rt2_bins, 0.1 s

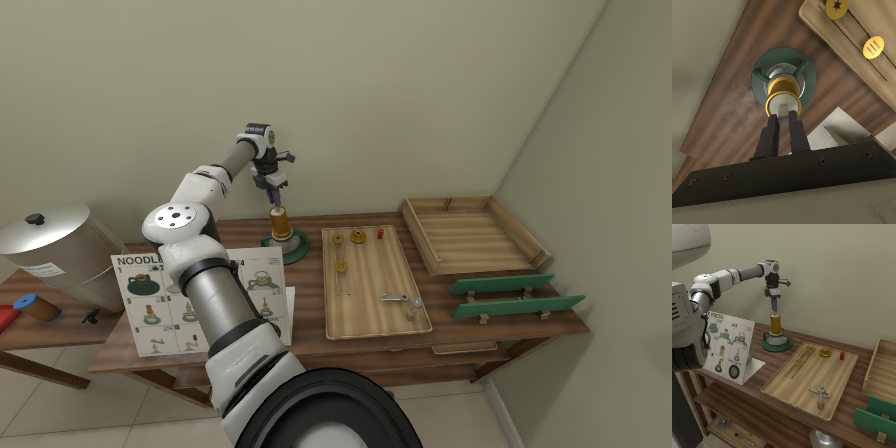R 878 160 234, 0 0 -100, -64 -77 0, 15. Base. Camera 252 -6 704, 73 -5 -69, -7 -100 0

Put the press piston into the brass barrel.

0 128 128 119 128 128 128 254 128 128 128
